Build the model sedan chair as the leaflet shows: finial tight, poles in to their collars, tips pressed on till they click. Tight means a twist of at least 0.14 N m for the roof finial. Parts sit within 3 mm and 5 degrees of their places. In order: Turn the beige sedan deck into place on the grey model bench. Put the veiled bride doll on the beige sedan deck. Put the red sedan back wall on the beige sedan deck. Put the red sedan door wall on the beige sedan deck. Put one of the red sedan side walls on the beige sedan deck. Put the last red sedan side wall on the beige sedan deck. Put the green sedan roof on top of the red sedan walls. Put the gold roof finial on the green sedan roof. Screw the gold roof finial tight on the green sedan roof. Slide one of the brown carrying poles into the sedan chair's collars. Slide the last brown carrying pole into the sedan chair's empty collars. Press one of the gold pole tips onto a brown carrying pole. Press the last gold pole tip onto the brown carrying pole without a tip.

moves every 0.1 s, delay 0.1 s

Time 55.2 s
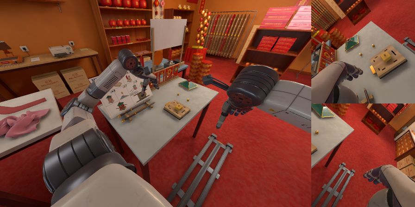C540 R574579322500600500571500570096t515488623i521606624m504606625r487607622l472604602e612541243 L495583378500600500428500430096t515512623i521394624m504394625r487393622l472396602e416581333 E546539

hold
R500499500 L500499500
R500495500e500495500 L500495500e500495500
R500490500e500490500 L500490500e500490500
R500485500e500485500 L500485500e500485500
R500481500e500481500 L500481500e500481500
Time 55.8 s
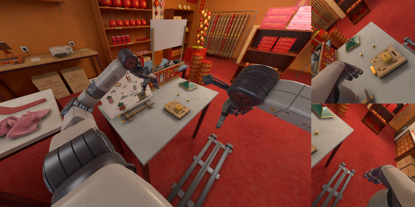C540 R574579322500600500571500570096t515488623i521606624m504606625r487607622l472604602e612541243 L495583378500600500428500430096t515512623i521394624m504394625r487393622l472396602e416581333 E546539

R500476500e500477500 L500476500e500476500
R500472500e500473500 L500472500e500473501
R500471500e500473500 L500471500e500472501
R500473500e500474500 L500473500e500473501
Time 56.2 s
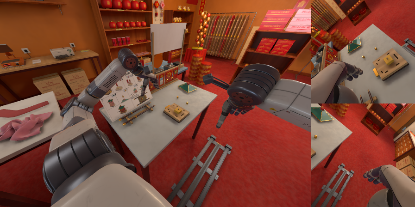C540 R574578322500600500572500570096t515488623i521606624m504606625r487607622l472604602e612540243 L495582378500600500428500430096t515512623i521394624m504394625r487393622l472396602e416579333 E546539

R500475500e500475500 L500475500e500475500
R500475500e500475500 L500475500e500475500
R500474500e500474500 L500475500e500475500
R500475500e500475500 L500475500e500475500
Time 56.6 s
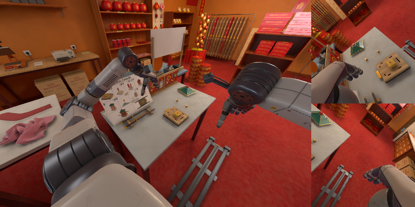C540 R574578322500600500571500570096t515488623i521606624m504606625r487607622l472604602e612541243 L495581378500600500428500430096t515512623i521394624m504394625r487393622l472396602e416580333 E546539

R500475500e500475500 L500475500e500475500
R500475500e500475500 L500475500e500475500
R500476500e500476500 L500477500e500476500
R500478500e500477500 L500478500e500478500
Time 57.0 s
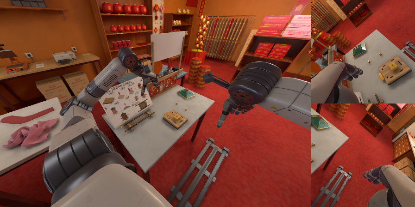C540 R574577322500600500571500570096t515488623i521606624m504606625r487607622l472604602e612541243 L495581378500600500428500430096t515512623i521394624m504394625r487393622l472396602e416579333 E546539

R500478500e500478500 L500477500e500477500
R500476500e500477500 L500476500e500476500
R500477500e500477500 L500477500e500477500
R500477500e500477500 L500478500e500478500
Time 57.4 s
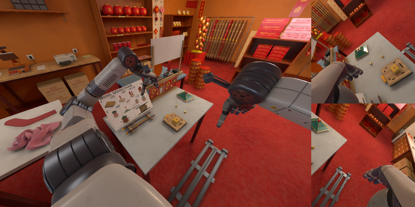C540 R574577322500600500572500570096t515488623i521606624m504606625r487607622l472604602e612541243 L495581378500600500428500430096t515512623i521394624m504394625r487393622l472396602e416579333 E546539

R500477500e500477500 L500477500e500478500
R500477500e500477500 L500477500e500477500
R500479500e500478500 L500478500e500478500
R500480500e500479500 L500480500e500479499
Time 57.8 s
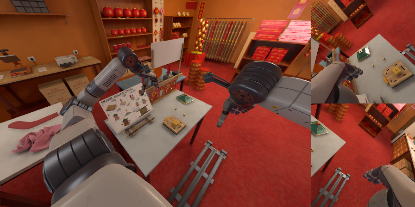C540 R574577322500600500571500570096t515488623i521606624m504606625r487607622l472604602e612540243 L495581378500600500428500430096t515512623i521394624m504394625r487393622l472396602e416579333 E546539

R500477500e500477500 L500477500e500477500
R500476500e500476500 L500477500e500477500
R500477500e500477500 L500477500e500477500
R500480500e500479500 L500480500e500479499
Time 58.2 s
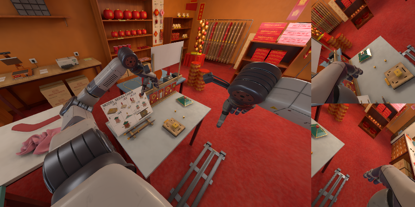C540 R574577322500600500571500570096t515488623i521606624m504606625r487607622l472604602e612540243 L495581378500600500428500430096t515512623i521394624m504394625r487393622l472396602e416579333 E546539

R500483500e501480500 L500482500e500482498
R500487500e501485500 L500487500e500487498
R500492500e500490500 L500493500
Re500497500
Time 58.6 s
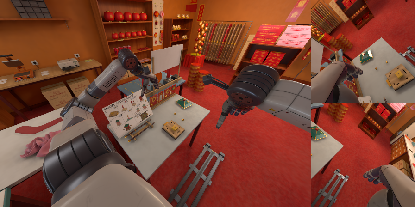C540 R574579322500600500571500570096t515488623i521606624m504606625r487607622l472604602e612542243 L495583378500600500428500430096t515512623i521394624m504394625r487393622l472396602e416581333 E546539

L500499500
hold
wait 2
B501500501
B503500505
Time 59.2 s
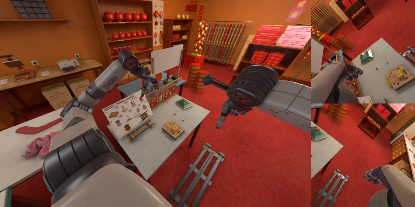C540 R574579322500600500571500570096t515488623i521606624m504606625r487607622l472604602e612542243 L495583378500600500428500430096t515512623i521394624m504394625r487393622l472396602e416581333 E546539

B507500512
B512500520
B517500527
R501501502 B521499534
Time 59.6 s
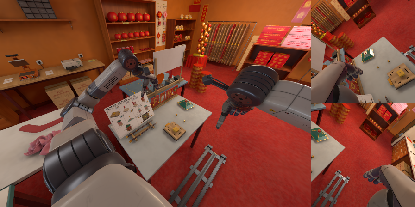C539 R574579322500600500571500570096t515488623i521606624m504606625r487607622l472604602e612542244 L495583379500600500428500430096t515512623i521394624m504394625r487393622l472396602e416581333 E546539

B526498540
B530498546
B535497552
B539494558
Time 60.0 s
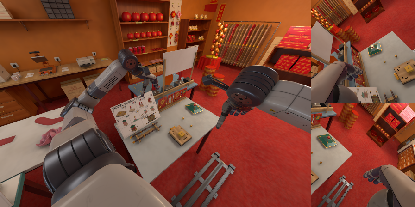C539 R574579322500600500571500570096t515488623i521606624m504606625r487607622l472604602e613542247 L495583378500600500428500430096t515512623i521394624m504394625r487393622l472396602e415581333 E546539

B544491563
B548489569
B552486572
B555481577
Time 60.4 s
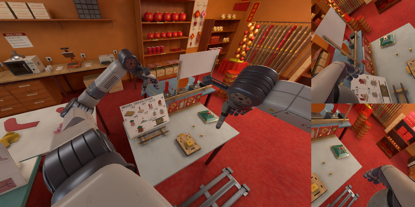C539 R574579322500600500571500570096t515488623i521606624m504606625r487607622l472604602e612542243 L495583378500600500428500430096t515512623i521394624m504394625r487393622l472396602e416581333 E546539

B557476579
B560472583
B560468584
B560463586
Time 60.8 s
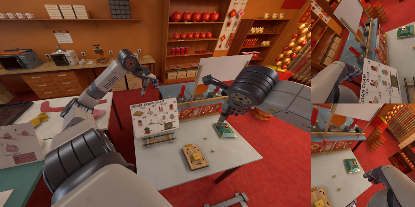C540 R574579322500600500571500570096t515488623i521606624m504606625r487607622l472604602e612542243 L495583378501600500428500430096t515512623i521394624m504394625r487393622l472396602e416581333 E546539

B559458588
B557454589
B553451588
B549448587
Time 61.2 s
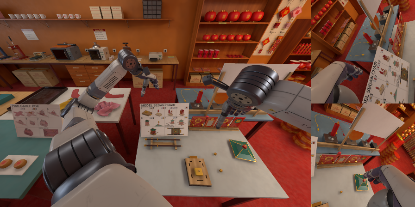C540 R574579322500600500571500570096t515488623i521606624m504606625r487607622l472604602e612541243 L495583378500600500428500430096t515512623i521394624m504394625r487393622l472396602e416581332 E546539

B545446586
B540446584
B535445583
B529446579
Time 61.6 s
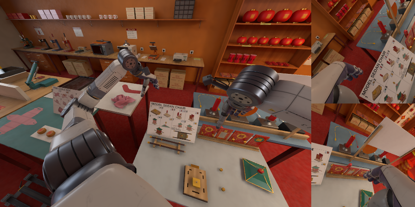C540 R574579322500600500571500570096t515488623i521606624m504606625r487607622l472604602e612542243 L495583378500600500428500430096t515512623i521394624m504394625r487393622l472396602e416581333 E546539

B525448576
B520452571
B516455568
B512459562
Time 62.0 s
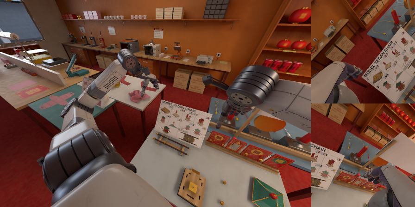C539 R574579322500600500571500570096t515488623i521606624m504606625r487607622l472604602e612542244 L495583378500600500428500430096t515512623i521394624m504394625r487393622l472396602e416581333 E546539

B509462557
B506466551
B504471545
B503476539
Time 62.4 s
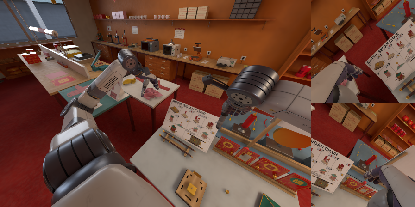C540 R574579322500600500571500570096t515488623i521606624m504606625r487607622l472604602e612541243 L495583378500600500428500430096t515512623i521394624m504394625r487393622l472396602e416581333 E546539

B502481533
B501485526
B500489518
B500493511
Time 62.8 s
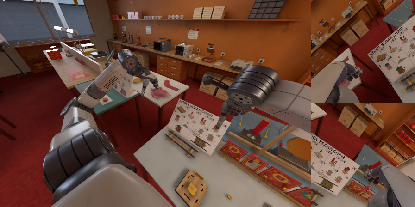C539 R574579322500600500571500570096t515488623i521606624m504606625r487607622l472604602e612542243 L495583378500600500428500430096t515512623i521394624m504394625r487393622l472396602e416581333 E546539

hold
hold
hold
hold
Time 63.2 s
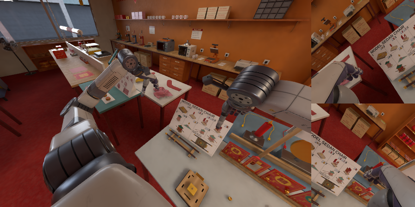C539 R574579322500600500571500570096t515488623i521606624m504606625r487607622l472604602e612542244 L495583378500600500428500430096t515512623i521394624m504394625r487393622l472396602e416581333 E546539

hold
hold
hold
E490503
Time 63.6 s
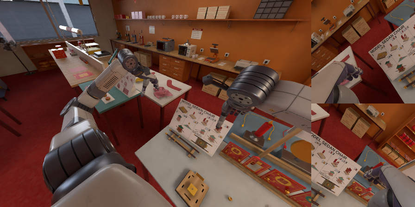C540 R574579322500600500571500570096t515488623i521606624m504606625r487607622l472604602e612542243 L495583378500600500428500430096t515512623i521394624m504394625r487393622l472396602e416581333 E546539

E466509
E432517
E400526
E378532
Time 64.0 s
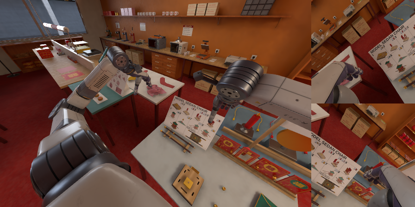C541 R563579329500600500563500577096t515488623i521606624m504606625r487607622l472604602e610541255 L478582377500600500437500423096t515512623i521394624m504394625r487393622l472396602e405580323 E540541

E371533
E382530
E410523
hold
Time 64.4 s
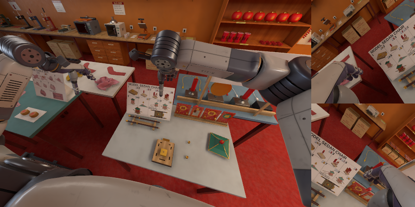C549 R505576346500600500517500599096t515488623i521606624m504606625r487607622l472604602e582538305 L408579346500600500483500402096t515512623i521394624m504394625r487393622l472396602e371577263 E511549

hold
hold
hold
hold
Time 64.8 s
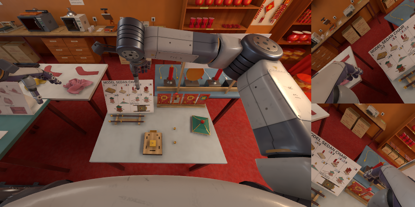C551 R484575345500600500499500600096t515488623i521606624m504606625r487607622l472604602e567537318 L389578328500600500501500400096t515512623i521394624m504394625r487393622l472396602e367576239 E500551

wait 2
R500501500 L500501500
R500506500e500506500 L500506500e500506500
R500514500e500514500 L500514500e500514500
R500523500e500522500 L500523500e500523500
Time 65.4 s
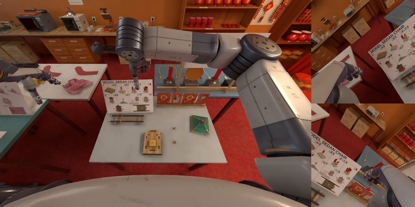C551 R484575345500600500499500600096t515488623i521606624m504606625r487607622l472604602e567536319 L388579327500600500501500400096t515512623i521394624m504394625r487393622l472396602e367576239 E500551

R500529500e500526500 L500529500e501528499
R500530501e500527500 L500530500e501529499
R500527500e500527500 L500527500e501527500
R500524500e500525500 L500524500e500525500
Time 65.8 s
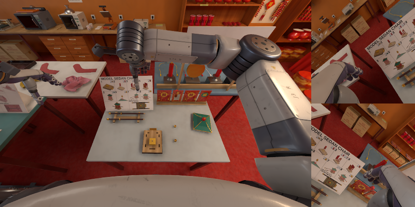C551 R484576345500600500499500600096t515488623i521606624m504606625r487607622l472604602e567538318 L388580327500600500501500400096t515512623i521394624m504394625r487393622l472396602e367578238 E500551

R500522499e500524500 L500522500e500523501
R500517500e499520500 L500517500e498518501
R500509500 L500509500
hold
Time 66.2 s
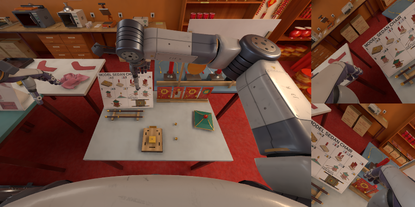C551 R484575345500600500499500600096t515488623i521606624m504606625r487607622l472604602e567536319 L388579327500600500501500400096t515512623i521394624m504394625r487393622l472396602e367576238 E500551

hold
hold
hold
hold
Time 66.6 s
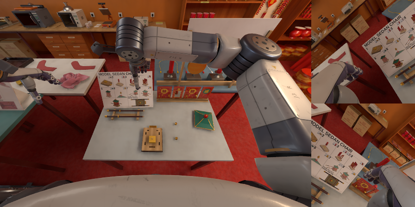C551 R484575345500600500499500600096t515488623i521606624m504606625r487607622l472604602e567537319 L388578327500600500501500400096t515512623i521394624m504394625r487393622l472396602e367577239 E500551

hold
Li501500500r500508501l500501501
R500500500 L500500500i502500500m501500500r500538496l502520507
Lm502500500r502563471l505552498
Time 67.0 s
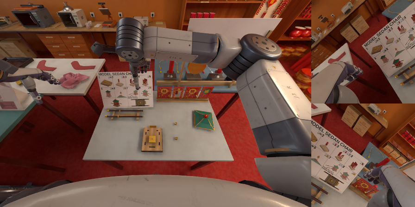C551 R484575345500600500499500600096t515488623i521606624m504606625r487607622l472604602e567537318 L388579327500600500501500400096t515512623i522395624m504394625r487398622l472397603e367577239 E500551

Li502500500r502555450l507563471
Lr502528451l505543452
Lr501505472
hold
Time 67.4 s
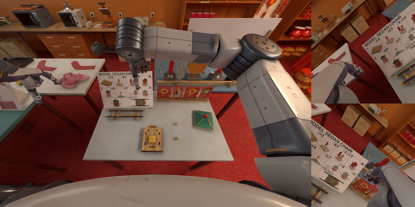C551 R484575345500600500499500600096t515488623i521606624m504606625r487607622l472604602e567537318 L388579327500600500501500400096t515512623i524395624m506394625r489460572l479463570e367577239 E500551

Lr500500497l500499495
Lr500500498l501500498
R500501499499500501500
R499503498497501502500
R499505496495502504500e504503500
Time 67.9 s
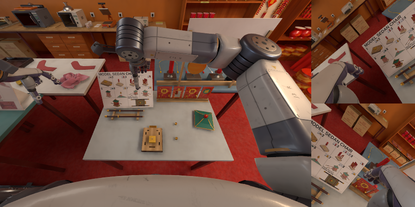C551 R484575345500600500499500600096t515488623i521606624m504606625r487607622l472604602e567537319 L388579327500600500501500400096t515512623i524395624m506394625r490460566l479461560e367577239 E500551

R498507494493502506500e504503500
R498508491491503508500e509501499
R497509489489504509500e508505500
R497510487486505511500e510504499
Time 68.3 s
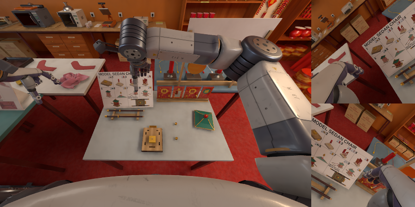C551 R483577342492599491501509600096t515488623i521606624m504606625r487607622l472604602e569538318 L388578327500600500501500400096t515512623i524395624m506394625r490460566l479461560e367577239 E500551

R495510484484506513500e512506499
R495509482481508514500e513508499
R494507480479510515500e514510499
R493505478476512516500e517509498
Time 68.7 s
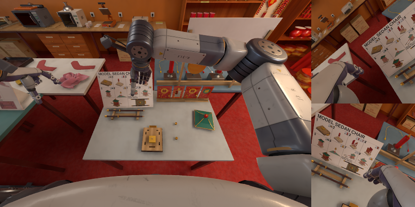C551 R480580336475593472506530595096t515488623i521606624m504606625r487607622l472604602e573540318 L388578327500600500501500400096t515512623i524395624m506394625r490460566l479461560e367576239 E500551

R493502476474513517500e518509497
R493498476471515518500e518511497
R493493477468518519500e521514496
R493488479466520519500e522514495
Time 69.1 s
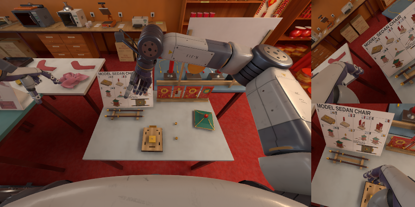C551 R477580326450571450511562577096t515488623i521606624m504606625r487607622l472604602e580544317 L388578327500600500501500400096t515512623i524395624m506394625r490460566l479461560e367576239 E500551

R494483481463521518500e522514494
R495477485460523518500e522513493 Le500500501
R496472491457524517500e523514492
R498468497454525517500e523516491
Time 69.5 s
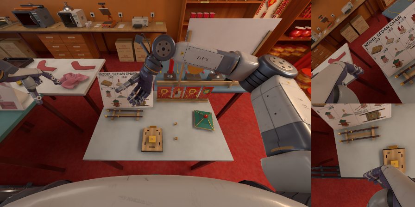C551 R473573318422529444509593535096t515488623i521606624m504606625r487607622l472604602e588550315 L388579327500600500501500400096t515512623i524395624m506394625r490460566l479461560e367577239 E500551

R501463503452524518500e525519489
R504458509450523521500e524524488
R508450516450521526500e523532486
R515446525453520532500e520541484
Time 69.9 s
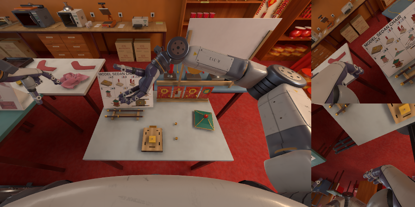C551 R472557319406480471487595473096t515488623i521606624m504606625r487607622l472604602e597556312 L388579327500600500501500400096t515512623i524395624m506394625r490460566l479461560e367577239 E500551

R525447535456521535500e519549480
R538456546457522535500e517553476
R550469554457523533500e516553472
R559486559457523529500e516550468
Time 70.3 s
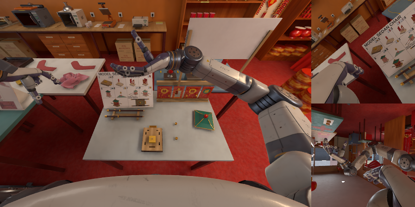C551 R481535334424439523442550436096t515488623i521606624m504606625r487607622l472604602e605572305 L388578327500600500501500400096t515512623i524395624m506394625r490460566l479461560e367577239 E500551

R566505559456523525500e515547464
R570523556455522522500e515543461
R572540549454520518500
R571553540454518515500
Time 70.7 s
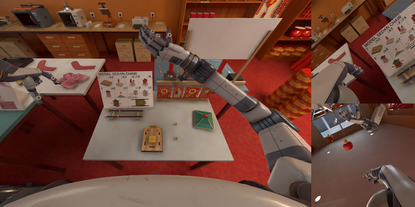C551 R507535359459450576416488447096t515488623i521606624m504606625r487607622l472604602e611589292 L388579327500600500501500400096t515512623i524395624m506394625r490460566l479461560e367577239 E500551

R570562530455516513500e512532455
R569567520456515512500e510530454
R568570510457513511500e509526454
R567569501459511510500e508521455
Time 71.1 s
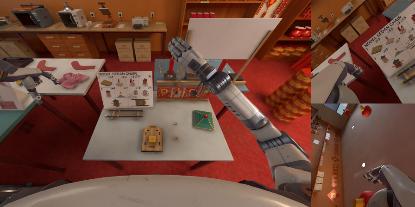C551 R534560373483500599414451485096t515488623i521606624m504606625r487607622l472604602e618600275 L388578327500600500501500400096t515512623i524395624m506394625r490460566l479461560e367577239 E500551

R563567490461509509500e508517455
R557563480463506509500e507513455
R550557470466504509500e507509457
R543550463468501509500e507505458
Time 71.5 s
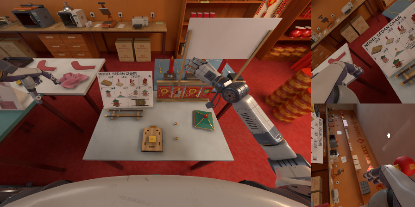C551 R559587370491549587422443524096t515488623i521606624m504606625r487607622l472604602e622606258 L388578327500600500501500400096t515512623i524395624m506394625r490460566l479461560e367577239 E500551

R538542458470499508500e508501460
R533533455472498508500e508497463
R529524453475497508500e508495465
R525516454479497509500e507493467
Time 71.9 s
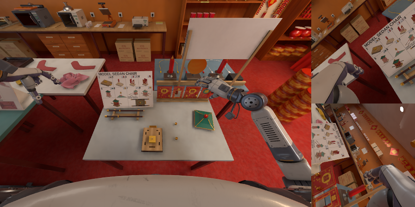C551 R574605354482578560428448546096t515488623i521606624m504606625r487607622l472604602e625607242 L388578327500600500501500400096t515512623i524395624m506394625r490460566l479461560e367577239 E500551

R524508456481497509500e507491469
R521502459483498509500e507489472
R519497462485498508500e506489475
R516495465487498508500e506489477
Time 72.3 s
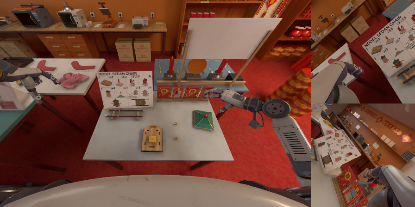C551 R583610334469588535433453557096t515488623i521606624m504606625r487607622l472604602e628603227 L388578327500600500501500400096t515512623i524395624m506394625r490460566l479461560e367577239 E500551

R515493468489497507500e505489480
R513492471490497506500e505488482
R511491474491497505500e504489485
R508491477493498505500e504490487
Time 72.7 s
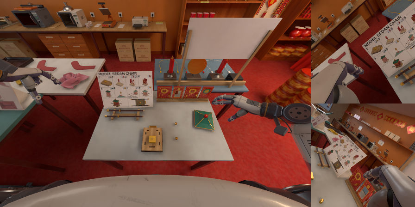C551 R588607322460589523435455561096t515488623i521606624m504606625r487607622l472604602e629600221 L388578327500600500501500400096t515512623i524395624m506394625r490460566l479461560e367577239 E500551

R507491480494498504500e503491488
R505492483495498503500e503492491
R504493486496498503500e502493493
R503495489497498502500e502495495
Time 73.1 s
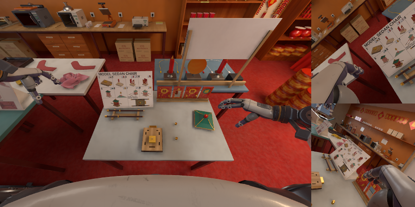C551 R591604314455588514436457563096t515488623i521606624m504606625r487607622l472604602e630597217 L388578327500600500501500400096t515512623i524395624m506394625r490460566l479461560e367577239 E500551

R503496493498499501500e502495497
R501497496498499501500
hold
R500500500
